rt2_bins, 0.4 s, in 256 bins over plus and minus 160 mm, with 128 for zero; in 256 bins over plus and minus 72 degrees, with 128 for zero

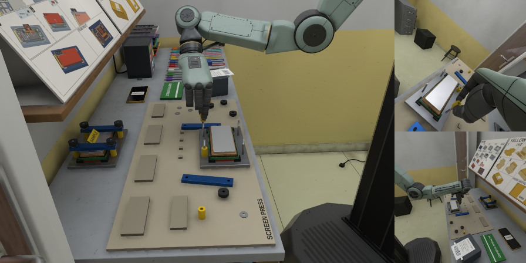R 577 -151 102, 1 5 -100, 23 97 5, 3, tips 19 39 149, 22 68 151, 8 54 78, -14 50 69. Base. Camera 853 602 504, -28 -82 -50, -94 34 -3

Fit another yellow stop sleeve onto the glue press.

0 128 128 123 128 128 128 255 128 128 128 128 128 128 128 128 128 128 128 128 128 128 128
